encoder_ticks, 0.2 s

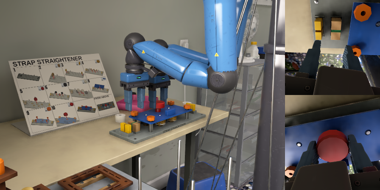R joints -47 1 107 0 -108 64, 325 44 74, 0 0 -100, -29 -96 0, 55. L joints -1 -13 126 0 -113 -25, 340 213 105, 0 0 -100, -43 -90 0, 42. Torso joints 686. Base. Camera -185 1143 404, 46 -86 -24, -88 -47 0
1518,2060,3262,2049,820,2772,55,2038,1899,3487,2045,759,1768,42,686,0,0,2048

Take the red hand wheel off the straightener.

1547,2057,3317,2049,768,2743,45,2001,1914,3471,2045,761,1526,42,686,0,0,2048
